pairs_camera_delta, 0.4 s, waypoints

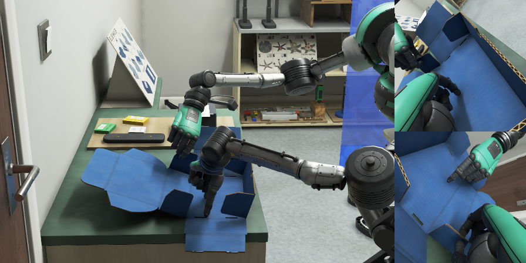R -47 71 1612, -40 86 31, 2 35 -94, 0, tips 18 37 107, 19 50 109, 6 43 67, -10 40 59, -21 40 54. L 24 170 1455, -18 92 35, 2 36 -93, 50, tips 13 -1 124, 16 -88 125, 6 -44 72, -10 -41 64, -21 -39 58. Base. Camera 682, -1 -94 -35

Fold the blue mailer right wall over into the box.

R: position x=+30 y=+9 z=+3 rotation rx=-0.3 ry=+0.6 rz=-1.9 thumb thumb_x=+3 thumb_y=+21 thumb_z=-15 index index_x=+5 index_y=-20 index_z=-18 middle middle_x=+0 middle_y=+1 middle_z=-3 ring ring_x=+0 ring_y=+1 ring_z=-3 little little_x=+0 little_y=+1 little_z=-2 | L: position x=+0 y=+23 z=+6 rotation rx=+0.3 ry=+0.3 rz=-0.9 grip=-1 thumb thumb_x=+1 thumb_y=-2 thumb_z=+0 index index_x=-1 index_y=-2 index_z=+0 middle middle_x=+0 middle_y=+0 middle_z=+0 ring ring_x=+0 ring_y=+0 ring_z=-1 little little_x=+0 little_y=+0 little_z=-2 | base forward=+0 left=+0 turn_left=+0.0
